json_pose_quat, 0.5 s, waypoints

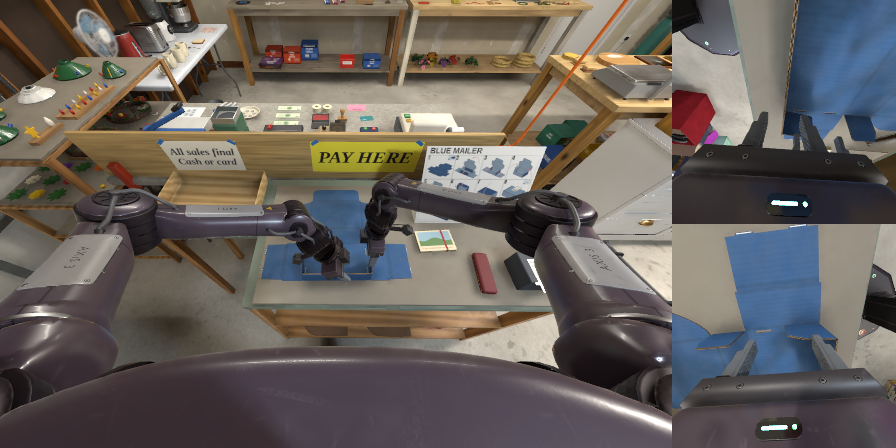R 485 -118 94, -1 1 -100, -100 1 1, 79. L 408 -32 114, 0 -42 -91, 100 0 0, 45. Base. Head 0 55. Camera 128 0 772, 57 0 -82, 0 -100 0
{"right": {"position": [0.485, -0.118, 0.094], "rotation": [0.001, 0.703, -0.711, -0.006], "gripper": 0.079}, "left": {"position": [0.408, -0.032, 0.114], "rotation": [0.151, 0.691, 0.689, -0.154], "gripper": 0.045}, "base": [0.000, 0.000, 0.000], "head": [0.000, 0.961]}

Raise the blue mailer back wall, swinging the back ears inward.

{"right": {"position": [0.483, -0.119, 0.089], "rotation": [-0.005, 0.705, -0.709, 0.001], "gripper": 0.080}, "left": {"position": [0.410, -0.033, 0.069], "rotation": [0.152, 0.689, 0.691, -0.155], "gripper": 0.016}, "head": [0.003, 0.961]}
